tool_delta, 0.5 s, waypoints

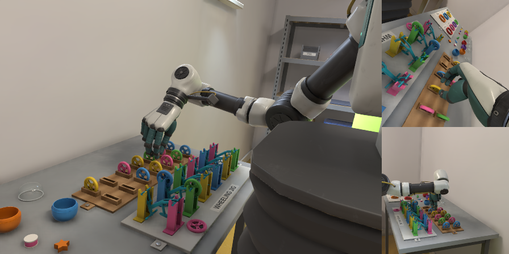R -63 283 748, -13 99 6, -45 0 -89, 17, tips 15 31 125, 24 63 125, 6 63 125, -10 40 66, -21 39 59. Base. Camera 359, 3 26 96, 100 -10 0

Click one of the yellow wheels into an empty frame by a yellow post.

R502500525501499500483t500509500i500491500m500490500r500500499l500500500 B500500500
